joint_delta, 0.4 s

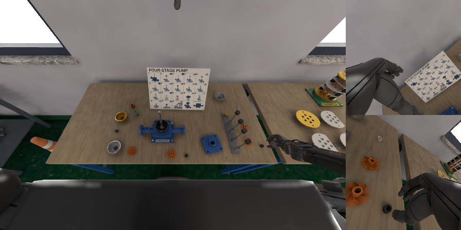R joints 19 85 -76 86 -5 -16 120, 348 -571 871, 2 4 -100, 87 -49 0, 27, tips 13 20 104, 20 59 105, 5 59 105, -8 34 56, -18 33 50. L joints 157 10 -121 86 123 -71 62, 477 -11 1467, 0 0 -100, -100 0 0, 81, tips 13 10 103, 18 -89 104, 3 -90 105, -11 -90 102, -24 -88 86. Torso joints 881. Base. Head 0 57. Camera 122 -3 1537, 54 0 -84, 0 -100 0

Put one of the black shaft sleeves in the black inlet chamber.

R462418535399417522558501t500499500m500500500r500500500l499500499 B500500500
